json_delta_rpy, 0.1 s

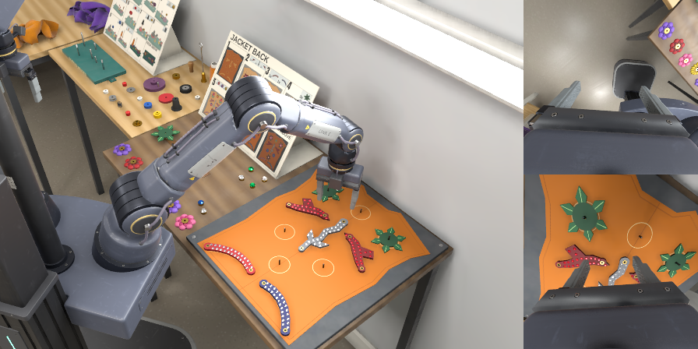R 377 -595 72, 0 -1 -100, -9 -100 1, 80. L 340 299 259, 0 0 -100, 0 -100 0, 110. Base. Camera -645 -695 1086, 71 21 -68, 29 -96 0

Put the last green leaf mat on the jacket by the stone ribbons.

{"right": {"position": {"x": 6.8, "y": 22.9, "z": -0.5}}}
